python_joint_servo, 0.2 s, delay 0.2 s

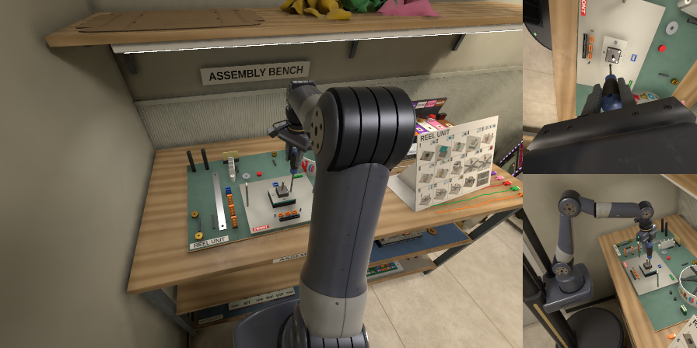R joints 13 29 73 -1 78 -132, 521 -105 226, 0 -1 -100, 87 49 0, 31. Torso joints 519. Base. Camera 20 133 689, 70 -18 -70, -25 -97 0
arm.servo_j([0.219, 0.503, 1.276, -0.012, 1.359, -2.299])
arm.gripper.move(0.031)
torso.move(0.519)
base.move(0.000, 0.000, 0.000)

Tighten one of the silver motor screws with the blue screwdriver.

arm.servo_j([0.216, 0.514, 1.269, -0.013, 1.359, -1.982])
arm.gripper.move(0.022)
